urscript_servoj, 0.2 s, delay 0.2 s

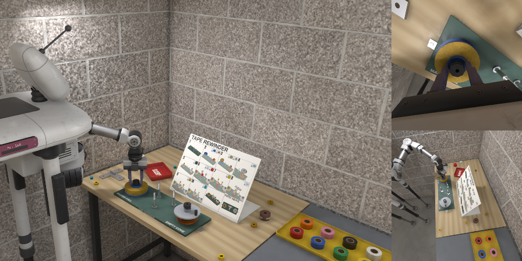R joints -73 104 100 119 82 75 -90, 653 110 70, 0 0 -100, 72 -69 0, 43. Torso joints 642. Base. Camera -405 -1215 996, 69 62 -36, 68 -74 3
servoj([-1.2734, 1.8176, 1.7445, 2.0756, 1.4365, 1.3009, -1.5665])
rq_move(156)
set_torso([0.642])
set_base([0.000, 0.000, 0.0000])

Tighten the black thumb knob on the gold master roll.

servoj([-1.2627, 1.8600, 1.7714, 2.0740, 1.4081, 1.2619, -2.4355])
